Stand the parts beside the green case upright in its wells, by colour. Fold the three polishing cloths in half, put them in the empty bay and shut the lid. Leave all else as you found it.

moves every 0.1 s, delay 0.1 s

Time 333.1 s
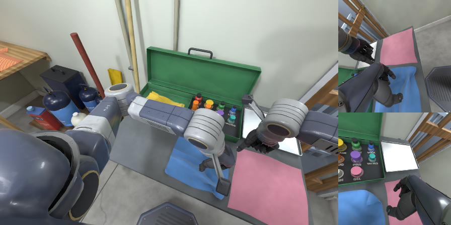C550 R571622305469595492584531544028t515517624i515577625m506543574r490540566l478539560e622549247 L533619287479598497403479486028t515483624i515423626m507456574r490459566l478461559e458585330 E522550

R496497496503491498500 L485494514499490496500
R497497495503491498500 L485495513499490496500
R497496495504492498500 L485495513499489496500
R496496495504491498500 L485495513499489497500
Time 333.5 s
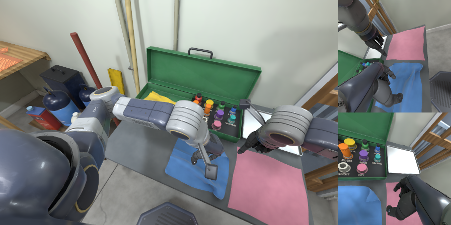C550 R570621304473596493578526557028t515517624i515577625m506543574r490540566l478539560e623548244 L527617293486599492406484470028t515483624i515423626m507456574r490459566l478461559e446588328 E522550

R496497495503491498500 L486496512499489497500
R497497495503491498500 L488498512500489497500
R497497494503491497500 L489500511500489497500e481503493
R497497495504492497500 L490501509500489497500e483503493
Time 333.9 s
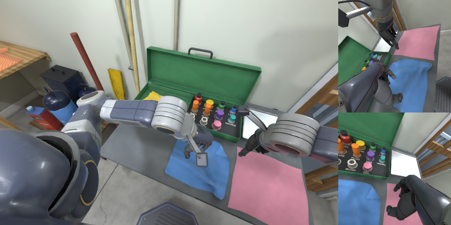C550 R569619302478597494570520569028t515517624i515577625m506543574r490540566l478539560e624547242 L522616299492599489412488454028t515483624i515423626m507456574r490459566l478461559e437590325 E522550

R496497495504492498500 L490501509500489497500
R495497495503491498500 L490501510501489498500
R494498495503491498500e504507494 L490501510501488498500
R492499495503491499500e504516495 L490501510500488497500
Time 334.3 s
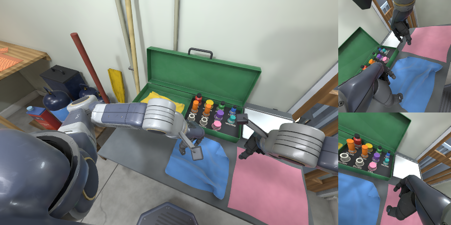C550 R567619300482598497561514578028t515517624i515577625m506543574r490540566l478539560e625548239 L518617304498599489421492439028t515483624i515423626m507456574r490459566l478461559e431593322 E522550

R489499495504491499500 L490501509500489497500
R487499496504491499500 L490501509501489497500
R486500496503491499500 L490501509501489497500
R485500495503491499500 L490501510500489498500
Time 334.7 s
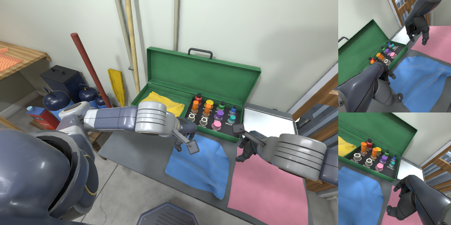C550 R562619299484599499549509587028t515517624i515577625m506543574r490540566l478539560e625552239 L514617308505599490432496427028t515483624i515423626m507456574r490459566l478461559e425596318 E522550

R486499495504491499500 L490501510500489498500
R487499496504491500500 L490501509501489497500
R487500496504491500500 L491501509501489497500e491503492
R488500496503493499500 L492501507500490498500
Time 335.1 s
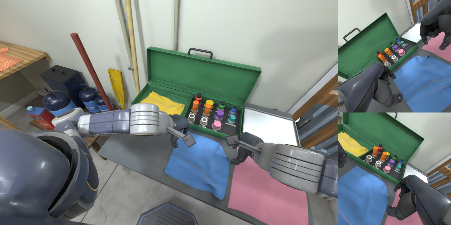C550 R556619297484599503536503593028t515517624i515577625m506543574r490540566l478539560e625553240 L510618313511599491446499416028t515483624i515423626m507456574r490459566l478461559e420598313 E522550

R491499496502495499500 L494500506500492498500
R494499498501496500500 L496500504500495499500
R496500498501497500500 L497500501
L499500500501499500500
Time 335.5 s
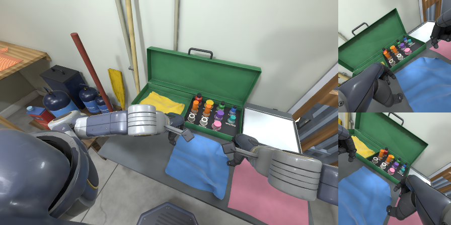C550 R553618297485599504530501595028t515517624i515577625m506543574r490540566l478539560e625554241 L509618315513599492453499412028t515483624i515423626m507456574r490459566l478461559e419599312 E522550

hold
L499500499500500500500
hold
hold
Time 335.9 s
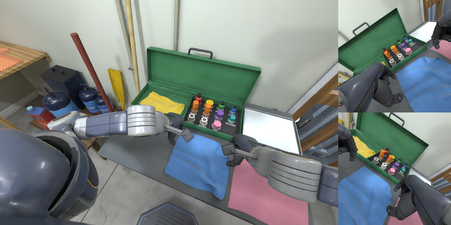C550 R553618297485599504530500595028t515517624i515577625m506543574r490540566l478539560e625554241 L508618315514599493453500412028t515483624i515423626m507456574r490459566l478461559e418599311 E522550

L500499499
hold
hold
R500501499 L500501499
R500504498 L500504499
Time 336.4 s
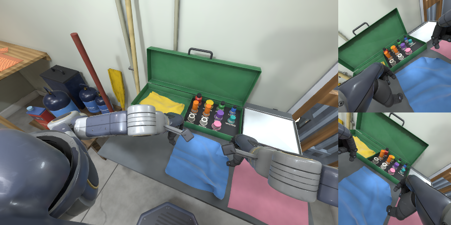C550 R553619297485599504530500595028t515517624i515577625m506543574r490540566l478539560e625554241 L508618315514599493453500412028t515483624i515423626m507456574r490459566l478461559e418599312 E522550

R500508497e501503500 L501508498
R500511497e499505502 L502511498
R500515496e501509501 L503515497
R500518495 L503518497
